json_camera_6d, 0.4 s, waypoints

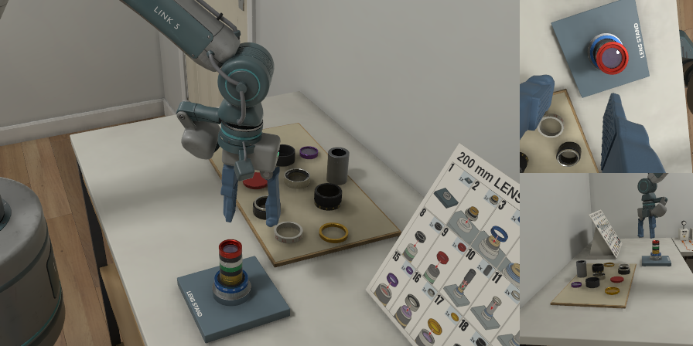R -43 64 1032, -10 83 55, -98 -18 10, 56. Base. Camera 757, 0 -85 -53
{"arm": {"position": [-0.043, 0.064, 1.032], "rotation": [-0.181, 0.527, -0.831, -0.979, -0.178, 0.100], "gripper": 0.056}, "base": [0.000, 0.000, 0.000]}

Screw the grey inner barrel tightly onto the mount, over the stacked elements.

{"arm": {"position": [0.043, -0.012, 1.158], "rotation": [-0.174, 0.527, -0.832, -0.983, -0.141, 0.116], "gripper": 0.056}, "base": [0.000, 0.000, 0.000]}
